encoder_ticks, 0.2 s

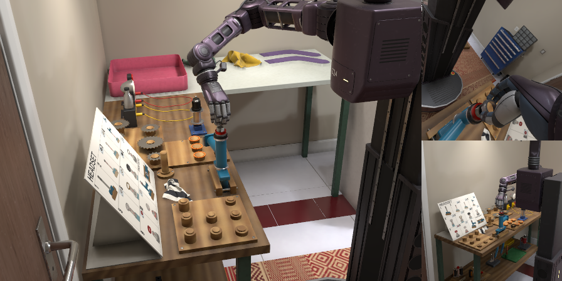R joints 88 67 -108 104 124 -62 -86, 384 -219 1030, 0 0 -100, -31 95 0, 24, tips 13 20 104, 18 56 105, 3 58 105, -10 51 103, -24 52 92. Torso joints 799. Base. Camera 611 913 1557, -15 -88 -46, -98 19 -4
3046,2811,816,3232,3455,1339,1068,24,13,20,104,18,56,105,3,58,105,-10,51,103,-24,52,92,799,0,0,2048

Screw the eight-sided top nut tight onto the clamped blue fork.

3031,2806,815,3220,3453,1332,1040,10,14,37,100,17,48,103,3,50,103,-10,52,103,-24,52,92,799,0,0,2048
